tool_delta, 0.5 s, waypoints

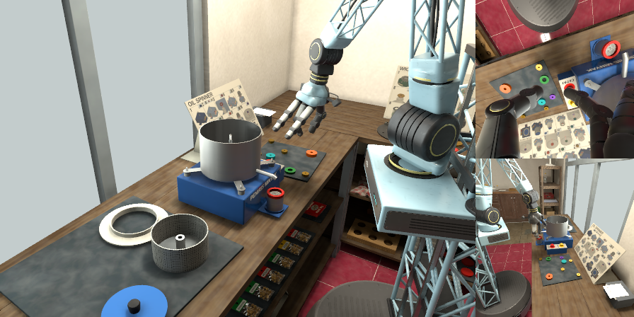R 251 522 1234, -13 99 4, -78 -8 -62, 39, tips 0 -34 176, 30 125 157, 0 28 178, -30 125 157. Base. Camera 755, 1 46 89, 100 -1 0

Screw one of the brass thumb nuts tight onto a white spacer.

R496435664498506450497t500504500i500500499m500501501r500499500 B500500500
